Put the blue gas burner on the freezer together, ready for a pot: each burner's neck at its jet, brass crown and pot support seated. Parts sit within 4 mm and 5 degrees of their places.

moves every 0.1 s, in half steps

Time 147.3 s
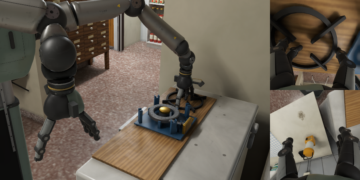C526 R459606388500600500574500567126t500425645i523574647m500574647r477574647e384516385 L562666557501600502450502414094t500568645i523428646m500456648r477430646e496545546

L497420497
L491404498
L488398495t500471503i500520505r500519504
L483414479504498499500e486438483
L469438458e483442481
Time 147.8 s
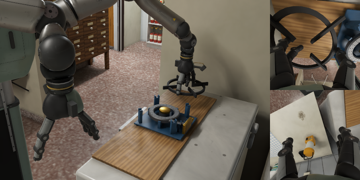C526 R458605388500600500575500567126t500425645i523574647m500574647r477574647e384516385 L561645554501600501450502414092t500567645i523428646m500458648r477430646e491529547

L456460439e483452488
L450480430e487464491
L448490428e493474487
L447494426e495480487
L449494426e496482484
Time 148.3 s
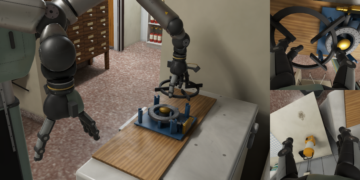C526 R459606388500600500574500567126t500425645i523574647m500574647r477574647e384516385 L548641535501600502450502414092t500568645i523428646m500458648r477430646e487518546

L449494426t500472503r500520504e498484482
L449494426e500490484
L449492426e502496489
L452494429e505500486
L454500439e509502479
